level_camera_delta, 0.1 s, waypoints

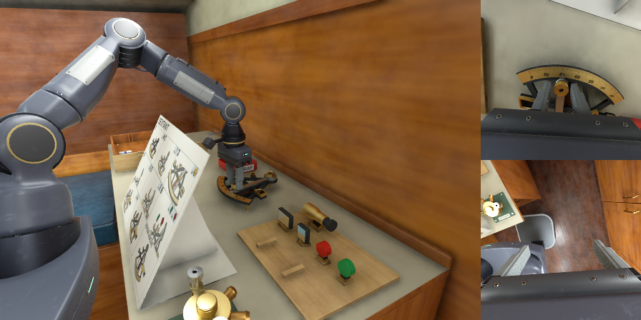R -59 11 -40, 0 100 0, 19 0 -98, 110. L -26 345 738, 0 100 0, -59 0 81, 33. Base. Camera 406, -1 34 94, 100 3 0

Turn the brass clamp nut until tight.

R500500499 L500500501500500500500 B500500500
